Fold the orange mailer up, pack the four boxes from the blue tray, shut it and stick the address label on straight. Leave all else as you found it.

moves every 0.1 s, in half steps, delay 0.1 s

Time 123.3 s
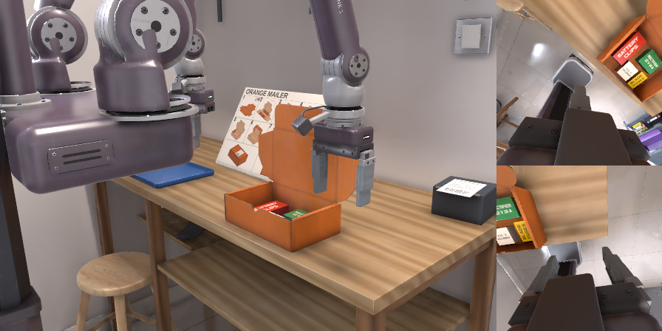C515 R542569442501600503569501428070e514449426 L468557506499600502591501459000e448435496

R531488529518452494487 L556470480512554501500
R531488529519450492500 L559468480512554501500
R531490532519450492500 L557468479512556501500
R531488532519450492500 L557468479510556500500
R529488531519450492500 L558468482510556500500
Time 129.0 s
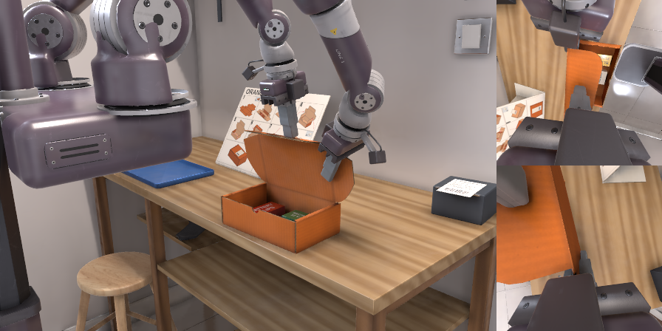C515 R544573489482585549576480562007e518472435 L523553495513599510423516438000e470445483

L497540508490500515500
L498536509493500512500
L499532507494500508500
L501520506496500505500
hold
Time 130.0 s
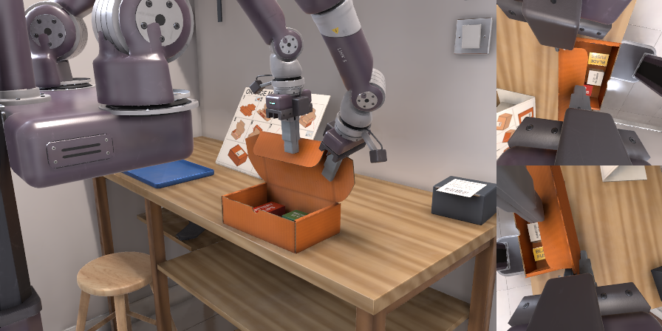C515 R545573489481586548576481562007e518472436 L523559495507600506423509437000e474451485

R498500499 L487438500517500478500
R502498501498500503500 L479440524512500484500
R506498505495500506500 L466454553505500494540
R508498509494500508500 L454474581501500498540
R508498509494500508500 L447488601500500500540
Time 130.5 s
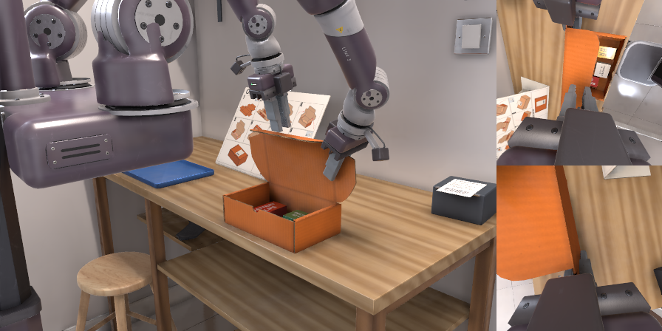C515 R546573489479587545577486563007e519472437 L517546502520597516425525439031e463438483

R505498507 L442496607501500498536
R502498504 L442498607
L442498607
L445500609503500500500
L461510614
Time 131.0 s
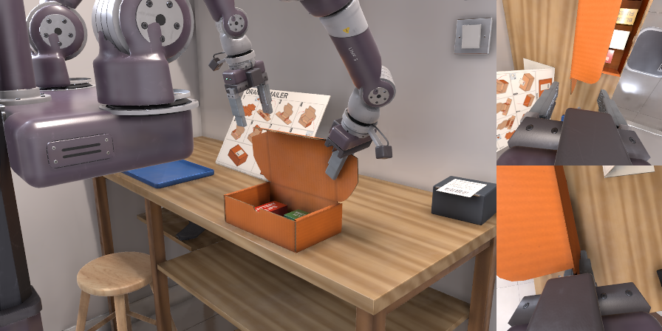C515 R547573490476587543577490563007e521473438 L501545532521596516425526440076e453435501

L482524613
L515540601503498500500
L540550585
L548556563
L542556540
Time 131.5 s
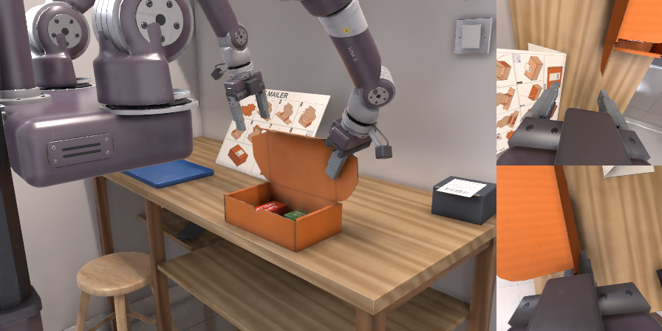C515 R547573490476587543577490563007e520473438 L504554554521596517425527439076e455445514

L528552517
L514546498
L505526494
hold
hold
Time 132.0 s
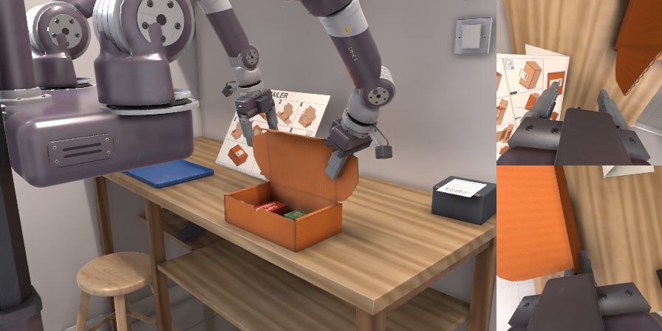C515 R547573490476587543577489563007e520473438 L509565558521596517425527439076e462457518

hold
hold
L501500498
R500498497
L500498497
hold
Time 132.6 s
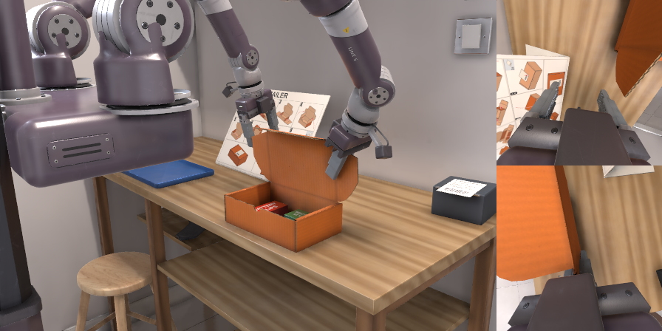C515 R547573490476587543577489563007e520473438 L509565557521596517425527439076e462457518

R498498499500500500500
hold
L496498489500498500500
L493498474500494500500
L493498467500494500500
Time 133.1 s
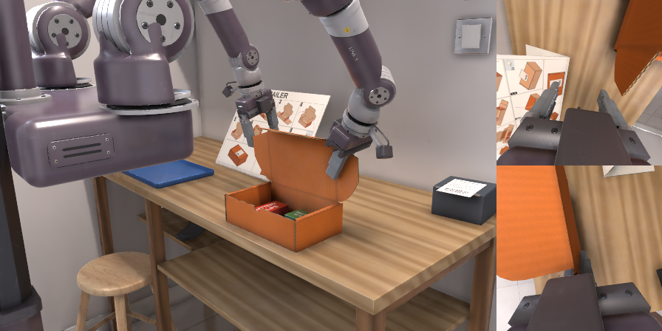C515 R547573490476587543577490563007e521473438 L509565557521596518426527439076e462457518

L501498470
L504498478
L504498482
L498498480
L493498477
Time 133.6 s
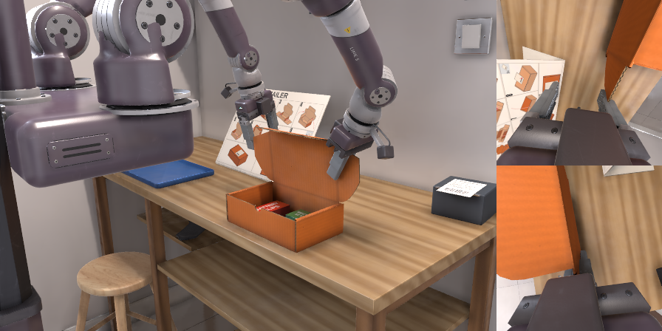C515 R548573489476587543577490563007e521473438 L509565550520596518427527438076e463455514

R492498504 L490498474
L487500472
L485500468494498498500
L483502464487500497500
L487500462480502497500
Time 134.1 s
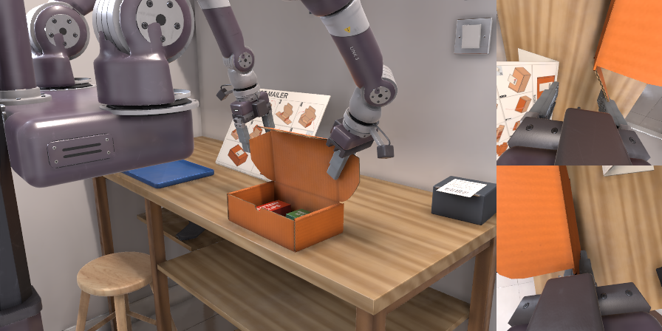C515 R548573490476587543577490563007e521473438 L505566544521596516427526437076e462452512

L491500460474502495500
L498498458469504491500
L503496457466504491500
L514498460468504493500
L523500464472504493500
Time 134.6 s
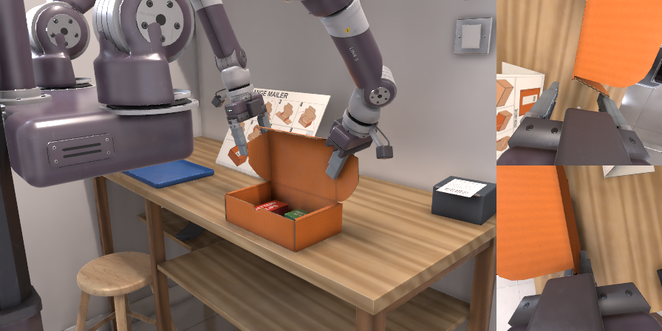C515 R547573490476587543577490563007e521473438 L505567534527596495426517435076e459453514

L526504467478502493500
L523506467483502489500
L518506476486500489488
L512506491489500494500
R498498499500500500540 L509504502493500499460
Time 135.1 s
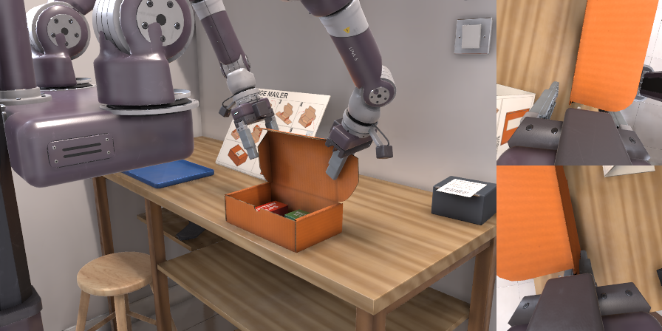C515 R547573490476587543577490563007e521473438 L511568527533591476425510435074e461458516

R497498500502500501540 L511502509494500501469
R507496488501500498540 L509500507496500502464
R527490465498502496513
R542486449493502489500
R550484443489502479500
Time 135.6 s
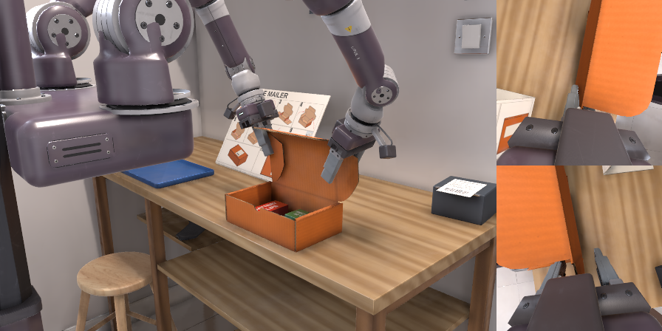C515 R550573487478588543577489563056e521472436 L514568528532590472425507435007e462461518

R552486444482504471520
R552486444479504468500
R552486462477504467500
R555482492479504466500
R551480519479504468500
